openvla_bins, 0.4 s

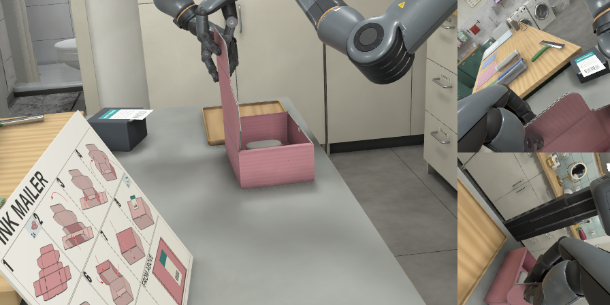R -19 -176 1554, 5 99 -9, 100 -5 -7, 0, tips 17 39 123, 24 52 123, 6 53 125, -13 54 121. L -19 -216 1380, 10 94 34, 99 -13 7, 0, tips 17 -39 123, 24 -52 124, 6 -53 124, -13 -52 121. Base. Camera 1321, -7 -94 -35

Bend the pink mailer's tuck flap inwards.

128 128 128 128 128 128 0 128 128 128 128 126 127 128 126 127 128 127 127 128 128 128 128 128 128 1 128 128 128 128 129 128 128 128 128 128 129 127 128 128 128
